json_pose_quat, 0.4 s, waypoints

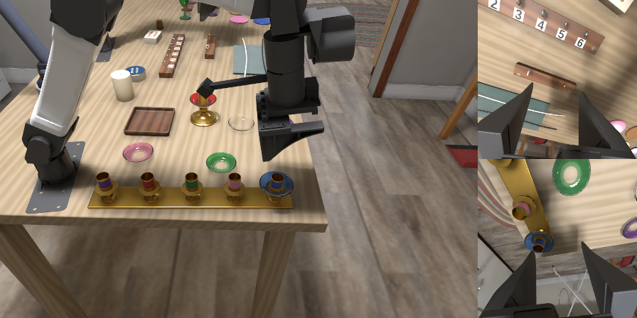R 461 -375 106, 19 -4 -98, 17 99 -1, 75. L 397 296 113, -2 1 -100, -1 100 1, 75. Camera 325 -802 471, 15 72 -68, 99 -17 4
{"right": {"position": [0.461, -0.375, 0.106], "rotation": [0.094, 0.085, 0.992, -0.011], "gripper": 0.075}, "left": {"position": [0.397, 0.296, 0.113], "rotation": [0.012, 0.007, -1.000, -0.003], "gripper": 0.075}}

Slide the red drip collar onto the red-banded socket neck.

{"right": {"position": [0.403, -0.227, 0.107], "rotation": [0.073, -0.116, 0.991, 0.005], "gripper": 0.074}}
